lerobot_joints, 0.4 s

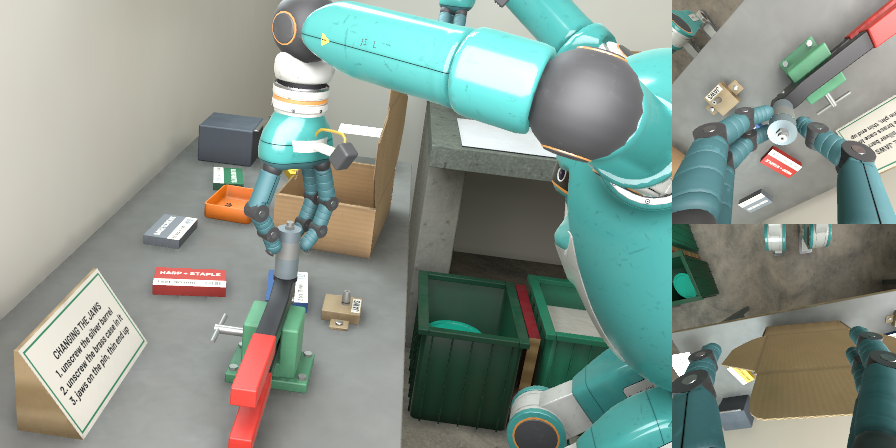R joints 152 63 -74 113 129 -99 -2, 364 -76 279, 0 0 -100, 0 100 0, 126, tips 0 -75 146, 12 74 147, -12 74 147. L joints 139 103 -99 104 107 -91 -96, 475 409 140, 1 -1 -100, 56 83 0, 21, tips 0 20 146, 12 -18 147, -12 -17 147. Torso joints 319. Base. Camera 261 1222 480, 18 -92 -35, -97 -23 10
{"right_j1.pos": 152.4, "right_j2.pos": 62.6, "right_j3.pos": -74.3, "right_j4.pos": 112.8, "right_j5.pos": 129.2, "right_j6.pos": -98.9, "right_j7.pos": -1.7, "right_grip.pos": 100, "right_thumb_x.pos": 0.0, "right_thumb_y.pos": -74.9, "right_thumb_z.pos": 145.6, "right_index_x.pos": 11.5, "right_index_y.pos": 73.6, "right_index_z.pos": 146.7, "right_middle_x.pos": -11.5, "right_middle_y.pos": 73.6, "right_middle_z.pos": 146.7, "left_j1.pos": 139.2, "left_j2.pos": 103.2, "left_j3.pos": -99.5, "left_j4.pos": 104.2, "left_j5.pos": 106.8, "left_j6.pos": -91.3, "left_j7.pos": -95.7, "left_grip.pos": 16, "left_thumb_x.pos": 0.0, "left_thumb_y.pos": 19.9, "left_thumb_z.pos": 145.9, "left_index_x.pos": 11.5, "left_index_y.pos": -18.4, "left_index_z.pos": 146.6, "left_middle_x.pos": -11.5, "left_middle_y.pos": -17.3, "left_middle_z.pos": 147.3, "t1.pos": 319.4, "forward.pos": 0.0, "left.pos": 0.0, "turn_left.pos": 0.0}

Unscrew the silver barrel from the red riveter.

{"right_j1.pos": 152.3, "right_j2.pos": 62.7, "right_j3.pos": -74.3, "right_j4.pos": 113.0, "right_j5.pos": 129.2, "right_j6.pos": -98.8, "right_j7.pos": -1.7, "right_grip.pos": 100, "right_thumb_x.pos": 0.0, "right_thumb_y.pos": -74.9, "right_thumb_z.pos": 145.6, "right_index_x.pos": 11.5, "right_index_y.pos": 73.6, "right_index_z.pos": 146.8, "right_middle_x.pos": -11.5, "right_middle_y.pos": 73.6, "right_middle_z.pos": 146.8, "left_j1.pos": 141.9, "left_j2.pos": 103.2, "left_j3.pos": -102.6, "left_j4.pos": 104.4, "left_j5.pos": 106.7, "left_j6.pos": -90.9, "left_j7.pos": -52.3, "left_grip.pos": 1, "left_thumb_x.pos": 0.0, "left_thumb_y.pos": -1.2, "left_thumb_z.pos": 136.8, "left_index_x.pos": 11.5, "left_index_y.pos": -4.3, "left_index_z.pos": 141.0, "left_middle_x.pos": -11.5, "left_middle_y.pos": -1.2, "left_middle_z.pos": 140.2, "t1.pos": 320.6, "forward.pos": 0.0, "left.pos": 0.0, "turn_left.pos": 0.0}
